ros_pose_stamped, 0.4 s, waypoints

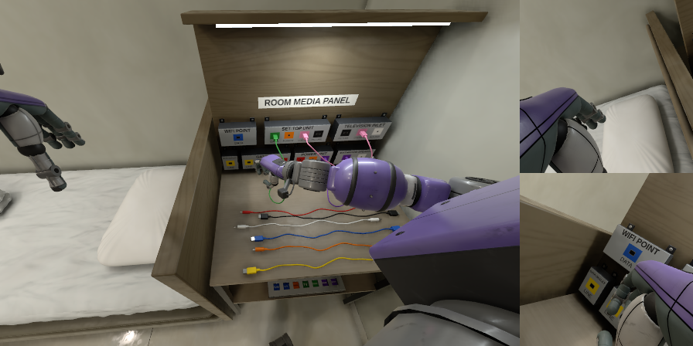R 490 -226 930, 34 16 -92, 92 11 36, 12, tips 17 28 107, 18 66 108, 6 44 74, -10 40 66. L 468 152 1187, 0 0 -100, -100 0 0, 96, tips 15 12 123, 21 -106 124, 4 -106 125, -13 -107 122. Base. Head -27 46. Camera 130 -36 1377, 62 -31 -72, -45 -89 0
right_pose: {position: {x: 0.4905, y: -0.2258, z: 0.9304}, orientation: {x: 0.642, y: 0.742, z: 0.178, w: 0.077}}
right_gripper: {position: 0.0115}
right_thumb: {thumb_x: 0.0172, thumb_y: 0.0283, thumb_z: 0.1067}
right_index: {index_x: 0.0176, index_y: 0.0661, index_z: 0.1079}
right_middle: {middle_x: 0.0060, middle_y: 0.0436, middle_z: 0.0745}
right_ring: {ring_x: -0.0099, ring_y: 0.0405, ring_z: 0.0661}
left_pose: {position: {x: 0.4682, y: 0.1524, z: 1.1871}, orientation: {x: 0.707, y: -0.707, z: 0.001, w: 0.000}}
left_gripper: {position: 0.0960}
left_thumb: {thumb_x: 0.0151, thumb_y: 0.0120, thumb_z: 0.1231}
left_index: {index_x: 0.0211, index_y: -0.1057, index_z: 0.1242}
left_middle: {middle_x: 0.0040, middle_y: -0.1062, middle_z: 0.1253}
left_ring: {ring_x: -0.0125, ring_y: -0.1069, ring_z: 0.1215}
base: {forward: 0.0000, left: 0.0000, turn_left: 0.000}
head: {pan: -0.467, tilt: 0.799}

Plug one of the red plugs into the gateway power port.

right_pose: {position: {x: 0.4638, y: -0.1927, z: 0.8706}, orientation: {x: 0.764, y: 0.601, z: 0.231, w: -0.055}}
right_gripper: {position: 0.0114}
right_thumb: {thumb_x: 0.0173, thumb_y: 0.0281, thumb_z: 0.1067}
right_index: {index_x: 0.0176, index_y: 0.0661, index_z: 0.1078}
right_middle: {middle_x: 0.0057, middle_y: 0.0438, middle_z: 0.0744}
right_ring: {ring_x: -0.0099, ring_y: 0.0405, ring_z: 0.0662}
left_pose: {position: {x: 0.4682, y: 0.1525, z: 1.1874}, orientation: {x: 0.707, y: -0.707, z: 0.001, w: 0.000}}
base: {forward: 0.0002, left: -0.0001, turn_left: 0.000}
